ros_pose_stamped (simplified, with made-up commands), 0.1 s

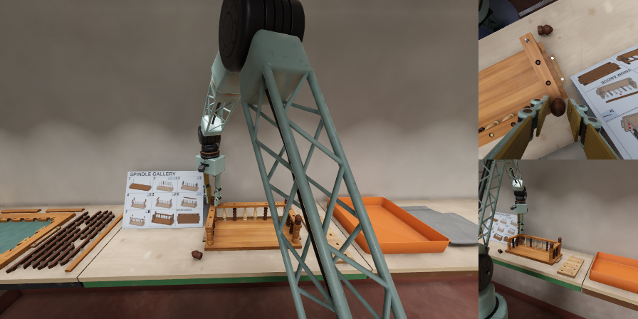R 775 50 1004, 0 0 -100, 80 60 0, 40. Base. Head -21 20. Camera 67 177 1482, 88 -34 -34, -36 -93 0
pose: {position: {x: 0.7754, y: 0.0504, z: 1.0038}, orientation: {x: -0.447, y: -0.895, z: -0.001, w: 0.001}}
gripper: {position: 0.0401}
base: {forward: 0.0000, left: 0.0000, turn_left: 0.000}
head: {pan: -0.366, tilt: 0.349}

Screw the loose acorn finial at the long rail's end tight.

pose: {position: {x: 0.7757, y: 0.0504, z: 1.0036}, orientation: {x: -0.281, y: -0.960, z: -0.001, w: 0.001}}
